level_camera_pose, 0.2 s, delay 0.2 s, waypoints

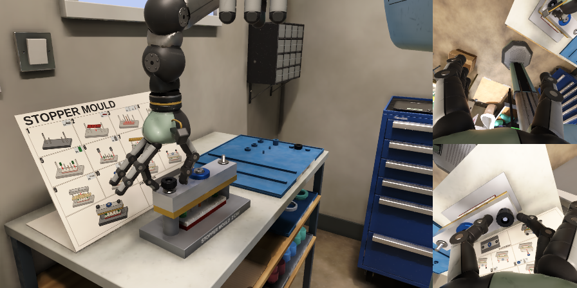R -94 276 611, 0 100 1, -87 0 -50, 43, tips 0 -31 145, 23 103 129, 0 29 146, -23 103 129. L 44 -28 396, 0 100 0, 15 0 99, 126, tips 0 76 145, 23 -74 147, 0 -74 147, -23 -74 147. Base. Camera 418, 0 31 95, 100 -1 0
R477569403500600501413500450043t500500500i500500500m500500500r500500500 L511493349500600500515500599126t500500500i500500500m500500500r500500500 B500500500

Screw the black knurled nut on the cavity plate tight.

R476569403500600501484501401042i500501499m500501501
